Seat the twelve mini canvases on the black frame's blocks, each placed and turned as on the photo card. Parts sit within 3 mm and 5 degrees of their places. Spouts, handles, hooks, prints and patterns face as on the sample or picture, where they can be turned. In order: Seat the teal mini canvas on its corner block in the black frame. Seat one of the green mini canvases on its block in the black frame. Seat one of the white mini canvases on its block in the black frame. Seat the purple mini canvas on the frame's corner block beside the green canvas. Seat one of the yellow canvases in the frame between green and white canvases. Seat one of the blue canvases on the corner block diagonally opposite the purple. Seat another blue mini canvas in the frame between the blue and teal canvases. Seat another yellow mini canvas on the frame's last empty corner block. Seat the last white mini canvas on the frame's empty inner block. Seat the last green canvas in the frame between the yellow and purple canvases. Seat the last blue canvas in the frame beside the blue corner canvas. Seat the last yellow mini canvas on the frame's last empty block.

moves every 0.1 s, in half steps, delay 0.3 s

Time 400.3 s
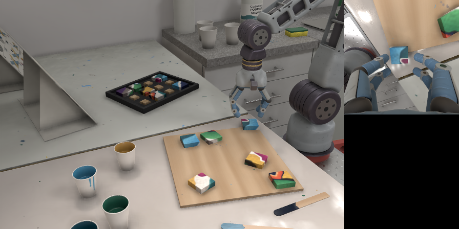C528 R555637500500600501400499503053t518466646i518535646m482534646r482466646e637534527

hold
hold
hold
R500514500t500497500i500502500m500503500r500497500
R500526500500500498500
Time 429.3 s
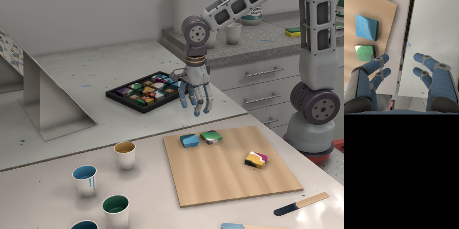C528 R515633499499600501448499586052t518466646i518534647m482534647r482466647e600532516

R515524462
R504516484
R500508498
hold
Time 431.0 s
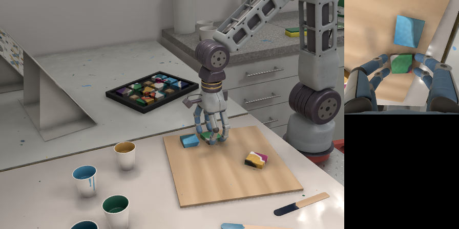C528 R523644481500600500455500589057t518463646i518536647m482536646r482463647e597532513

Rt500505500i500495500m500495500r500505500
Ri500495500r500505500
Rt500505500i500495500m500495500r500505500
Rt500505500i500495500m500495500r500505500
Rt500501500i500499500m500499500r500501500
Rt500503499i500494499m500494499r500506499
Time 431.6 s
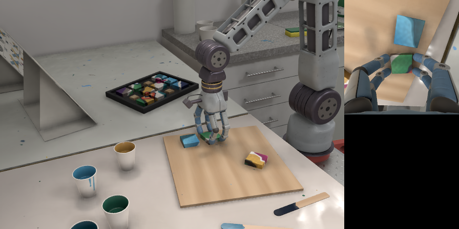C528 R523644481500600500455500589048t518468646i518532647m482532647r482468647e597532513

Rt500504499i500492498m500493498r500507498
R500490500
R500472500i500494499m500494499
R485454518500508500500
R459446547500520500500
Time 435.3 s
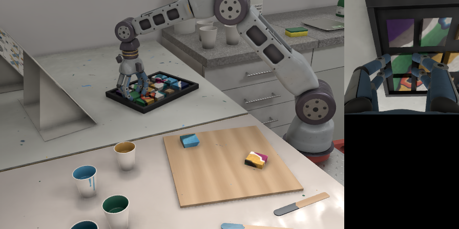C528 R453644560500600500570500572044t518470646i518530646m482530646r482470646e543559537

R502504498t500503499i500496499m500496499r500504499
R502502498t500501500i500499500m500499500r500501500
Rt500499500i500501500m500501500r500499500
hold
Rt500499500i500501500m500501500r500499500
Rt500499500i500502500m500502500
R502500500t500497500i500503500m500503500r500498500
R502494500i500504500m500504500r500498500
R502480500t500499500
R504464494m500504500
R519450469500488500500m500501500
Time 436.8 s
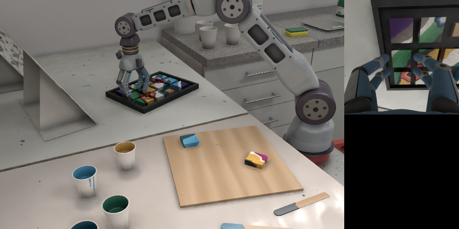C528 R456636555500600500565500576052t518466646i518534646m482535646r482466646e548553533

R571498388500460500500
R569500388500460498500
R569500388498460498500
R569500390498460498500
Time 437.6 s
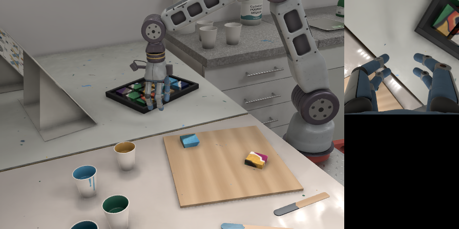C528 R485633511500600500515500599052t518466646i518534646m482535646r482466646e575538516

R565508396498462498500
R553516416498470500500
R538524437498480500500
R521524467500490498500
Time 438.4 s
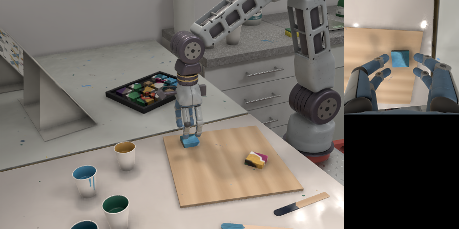C528 R506637477500600501474499597052t518466646i518534646m482535646r482466646e586535508

hold
hold
R500514502500502500500t500498500i500502500m500502500r500497500
R500526502t500497500
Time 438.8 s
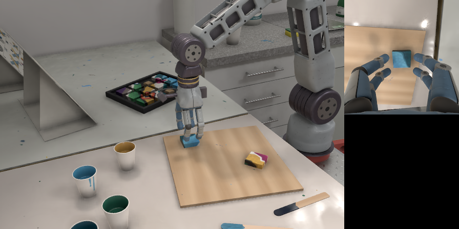C528 R506638476500600500474500597052t518466646i518534646m482535646r482466646e586535508

R498528500500502500500
R500520500t500499500
R500516500
R500510500
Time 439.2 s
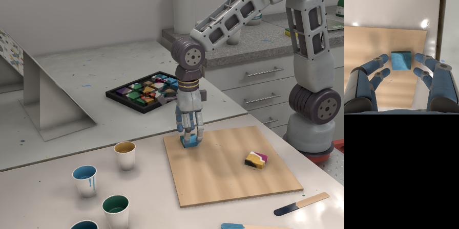C528 R506642477500600500475500597056t518463646i518536646m482536646r482464646e584535508

hold
hold
hold
Rt500503500i500497500m500497500r500503500
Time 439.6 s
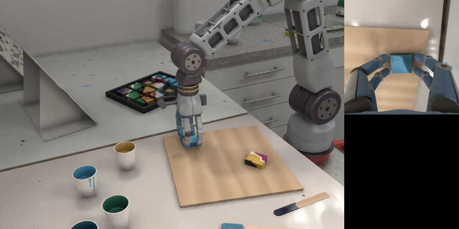C528 R506644477500600500475500597056t518463646i518536646m482536646r482464646e583536507

Rt500505500i500495500m500496500r500505500
Rt500505500m500495500
Rt500505500i500495500m500496500r500505500
Rt500505500i500496500m500496500r500504500
Rt500499500i500501500m500500501r500504500
Rt500502500i500495500m500496500
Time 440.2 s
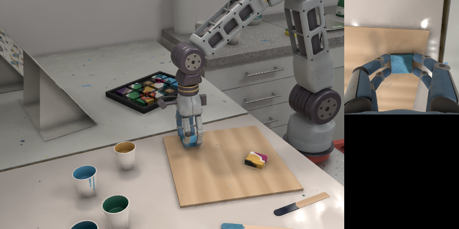C528 R506644477500600500475500597047t518469647i518531646m482532646r482469646e583536507

Rt500504499i500492499m500493499r500506499
R500492500t500505499i500493499
R500476500r500506499
R497458520500496500500m500495499
R490446556500490500500
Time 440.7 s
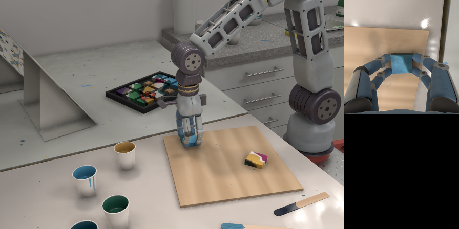C528 R506644477500600500475500597045t518469647i518530647m482531646r482470646e583536508

R483452590500486500500
R477472613500482500500
R476490625502480500500
R476498629502478500500
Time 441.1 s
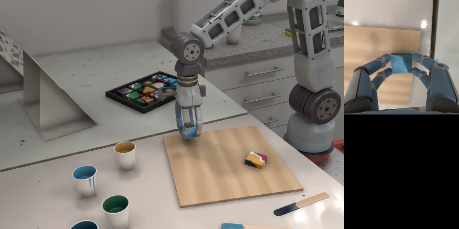C528 R505635484500600500471500596044t518470646i518530647m482530646r482470646e588534512

R476500629502478500500
R474502629502478500500
R474500629502480500500
R474500629502480500500
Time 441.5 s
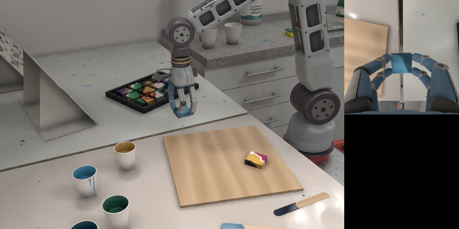C528 R500632509500600499457501590044t518470646i518530647m482530646r482470646e587534518

R476500627502478500500
R476500627502478500500
R476502627502480500500
R476506625502480500500
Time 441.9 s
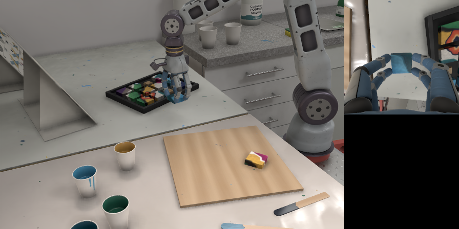C528 R494633536500600499444501583044t518470646i518530647m482530646r482470646e581536525

R479516609502482500500
R483526582502486500500
R490528550502492500500
R495522522
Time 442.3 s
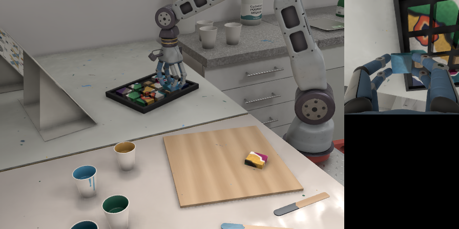C528 R490633562500600499432501574044t518470646i518530647m482530646r482470646e572540534

R498512506
R500506500
hold
hold
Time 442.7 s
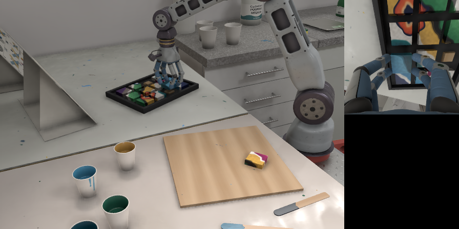C528 R488638572500600500429500570044t518470646i518530647m482530646r482470646e569542538

hold
hold
R500510500
R500520502500498502500
R500524502
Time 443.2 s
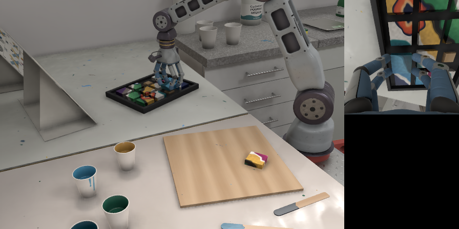C528 R488639572500600500429500570044t518470646i518530647m482530646r482470646e569542537

R500518500
R500516500
R500512500
R500508500
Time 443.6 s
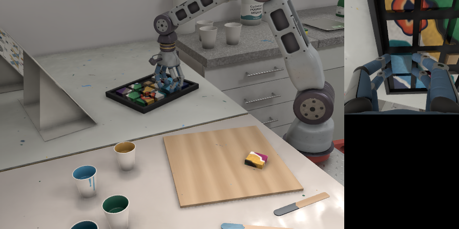C528 R488643572500600500428500570044t518470646i518530647m482530646r482470646e568542538

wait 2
R500502500t500502500i500497500m500498500r500503500
R500500500t500499500i500500501m500500501r500500501
Ri500501500m500501500r500499500
Rt500499500
Rt500499500i500501500m500501500r500499500
Rt500499500i500501500m500501500r500499500
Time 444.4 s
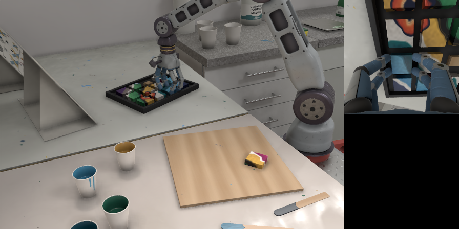C528 R488644572499600500428499570047t518468646i518531647m482532646r482469647e568543538

R500498500t500498500i500503500m500503500r500497500
R500492500r500498500
R500476498i500503500m500503500
R504460490m500501500r500499500
R521450459500498500500t500499500
R540452421500496498500
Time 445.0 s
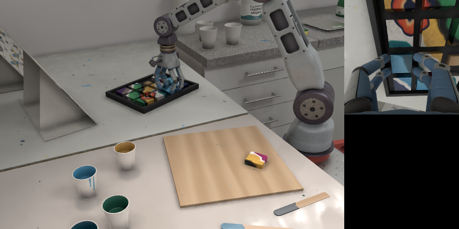C528 R488642572499600500428499570051t518467646i518534647m482534646r482467647e568542538

R557468392500494498500
R564488380498492500500
R566496374498492500500
R564498374498494500500
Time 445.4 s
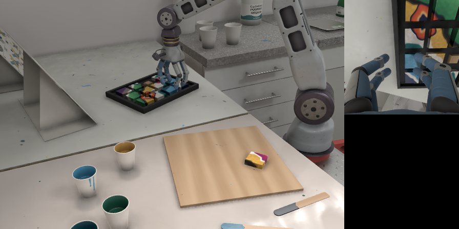C528 R495633558500600501426500568053t518466646i518535647m482535646r482466647e579537530

R564500374498494500500
R566500374498492500500
R564500374498492498500
R564500374498494498500
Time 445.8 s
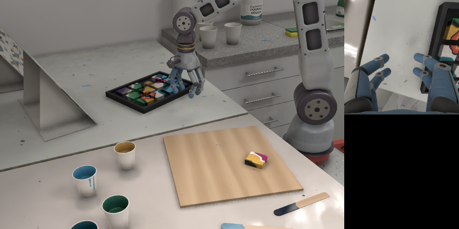C528 R509633532499600500423499564053t518466646i518535647m482535646r482466647e595532521

R564502374498494498500
R566500372498492500500
R564500372498492500500
R564498372498494500500
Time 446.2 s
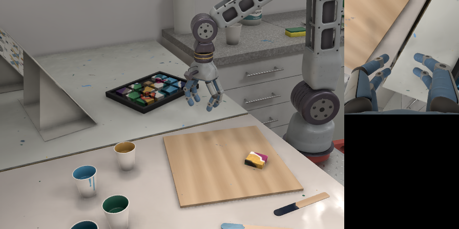C528 R522633506500600500420499560053t518466646i518535647m482535646r482466647e608531518

R564500374498494498500
R566500374498492498500
R564502372498492498500
R562504376498494500500
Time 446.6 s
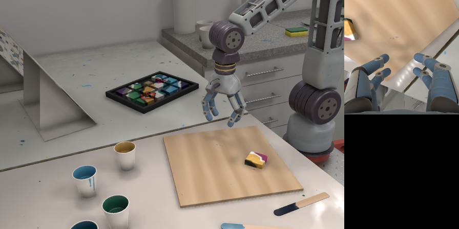C528 R536633480499600501417499556053t518466646i518535647m482535646r482466647e613531519

R551514394498496500500
R540524419498496498500
R521524453
R507518480
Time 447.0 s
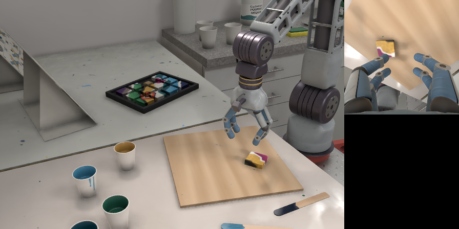C528 R549634456499600501415498552053t518466646i518535647m482535646r482466647e609531516

R500510496
hold
hold
hold
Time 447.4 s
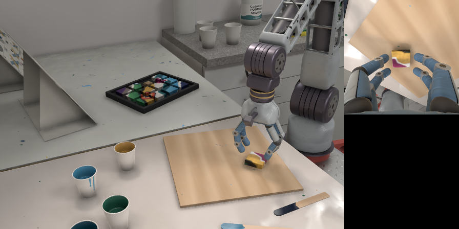C528 R552638449500600501414500551053t518466646i518535647m482535646r482466647e607531512

hold
R500514500500502500500t500498500i500502500m500502500r500497500
R502528500500504500500
R502532500t500498500
R502522500
R500514500
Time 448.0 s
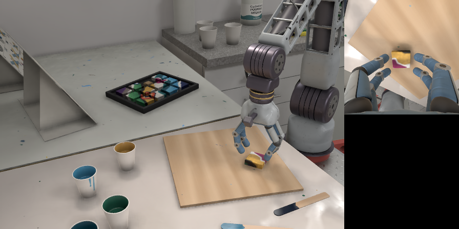C528 R552640449500600500414500552055t518465646i518535647m482535646r482465647e606531511

R500510500
hold
hold
hold
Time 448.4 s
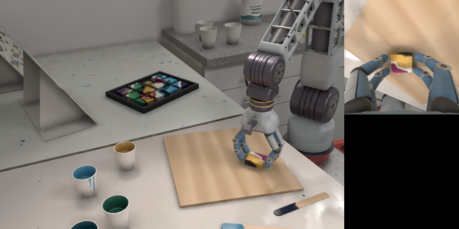C528 R552644449500600500415500553057t518464646i518536647m482536646r482463647e604532510

Rt500503500i500496500m500497500r500503500
Rt500505500i500495500m500495500r500505500
Ri500495500r500505500
Rt500505500i500495500m500495500r500505500
Rt500505500i500495500m500495500r500505500
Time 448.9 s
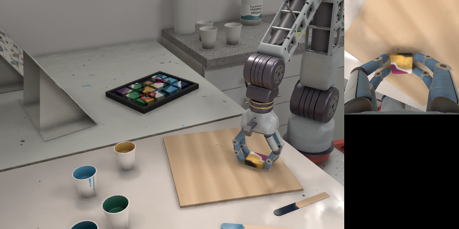C528 R552644449500600500415500553052t518466646i518534647m482534646r482466647e604532510

Rt500499500i500499500m500500501r500501500
Rt500503499i500494499m500495499r500505499
Rt500504499i500492498m500493498r500507498
R500490502t500505499i500493498
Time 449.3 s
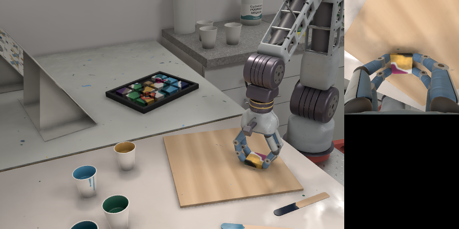C528 R552644449500600500415500553046t518469647i518531647m482532647r482469647e604532510

R500474502r500506499
R487456520498502500500
R468444549i500495499
R452450581500504500500
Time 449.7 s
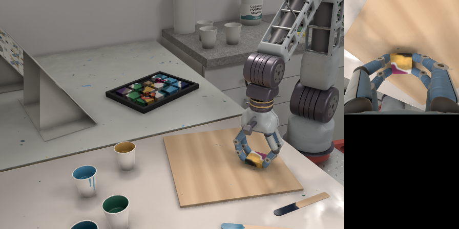C528 R552642450500600500415500553044t518469646i518529646m482530646r482470646e605531511

R439472600502504500500
R433490612502506500500
R430498616
R430502616502504502500
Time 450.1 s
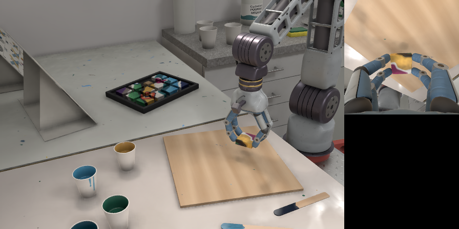C528 R543633464500600499416501555044t518469646i518529646m482530646r482470646e610531517

R430502616502506502500
R430502616
R430502618502504500500
R430502618502506500500
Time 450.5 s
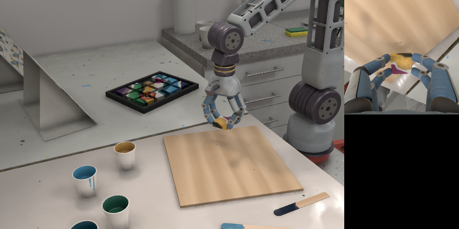C528 R529632488500600499418501558044t518469646i518529646m482530646r482470646e610531518

R428500616
R428502616504504502500
R430502616504504502500
R430502616502506500500
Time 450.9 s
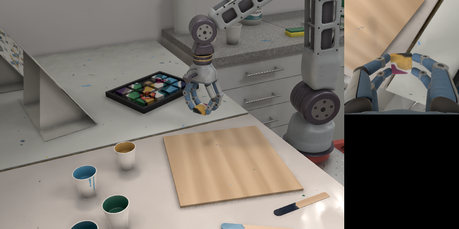C528 R514632511501600498420501561044t518469646i518529646m482530646r482470646e600532518

R430502616502506500500
R428502616502504500500
R430500616502504502500
R430502614502506502500
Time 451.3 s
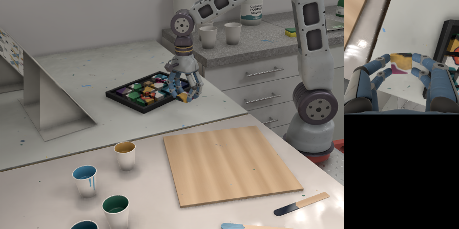C528 R500633535500600499423501564044t518469646i518529646m482530646r482470646e586534523

R430502614
R430502614502504500500
R432500616502506500500
R432502614
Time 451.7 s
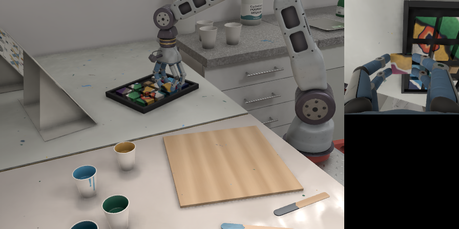C528 R485633559500600499425500566044t518469646i518529646m482530646r482470646e571540532

R433506612500504500500
R441516598500504500500
R454528577502504502500
R471528547502502502500
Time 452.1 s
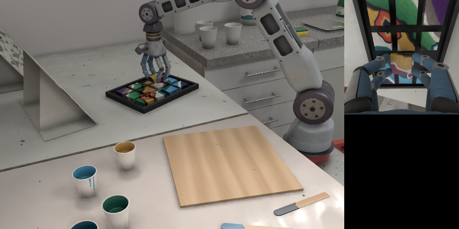C528 R471633583500600499427501568044t518469646i518529646m482530646r482470646e555551545

R487522522
R496512506
hold
hold
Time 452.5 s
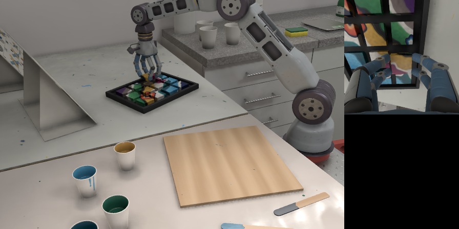C528 R464638594500600499428501570044t518469646i518529646m482530646r482470646e548560553

R500500498
hold
hold
hold
R498512500
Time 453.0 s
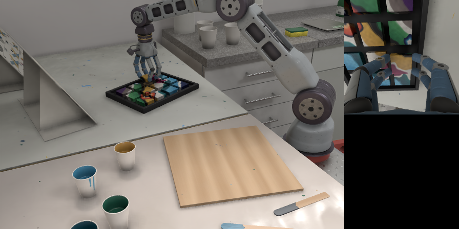C528 R464639594500600500428500570044t518469646i518529646m482530646r482470646e548560552

R498522498
R498524498
R500518500500498500500
R500516500
R500512500
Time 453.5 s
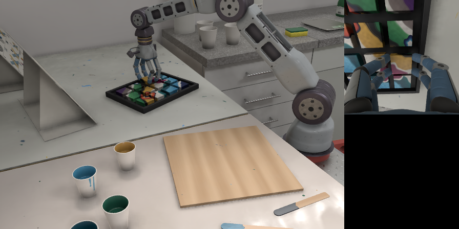C528 R464642594500600500428500570044t518469646i518529646m482530646r482470646e547560553

R500508500
hold
hold
R500500500t500503499i500496499m500496499r500504499
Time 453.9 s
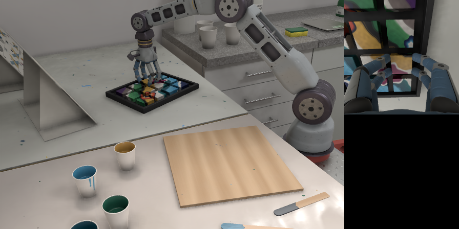C528 R464644594500600500428500569044t518470646i518530646m482530646r482471646e546561553

Rt500501500i500499500m500499500r500501500
Rt500499500i500501500m500501500r500499500
hold
Rt500499500r500498500
Rt500499500i500501500m500501500
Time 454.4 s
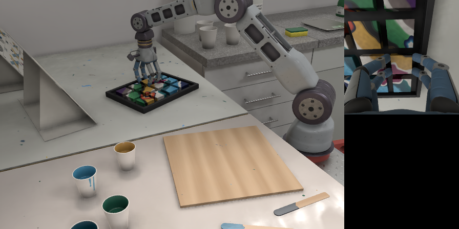C528 R464644594500600500428500569045t518470646i518531646m482531646r482471646e546561553

R500498500t500498500i500502500m500502500r500496500
R500492498t500498500i500502500
R500480498r500496500
R500462500
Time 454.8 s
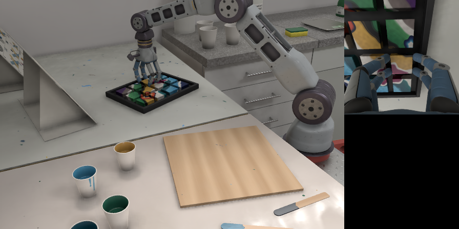C528 R464644594500600500428500569048t518468646i518532646m482533646r482470646e546561553

R504432500
R508404496t500499500
R522386489i500501500
R537388481
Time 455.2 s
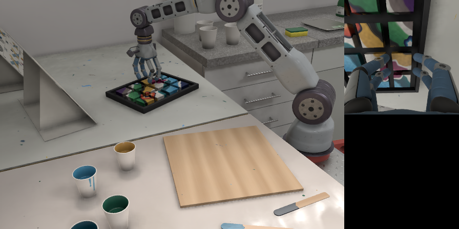C528 R464636594500600500428500569051t518467646i518533646m482534646r482466646e548560552

R563406468
R585434457
R602464449
R602486449
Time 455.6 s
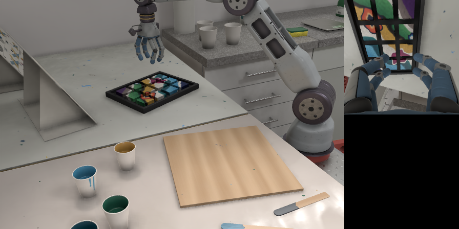C528 R472614590500600500428500569052t518466646i518534646m482534646r482466646e556551548

R587498455
R567500466
R539502479
R518500491
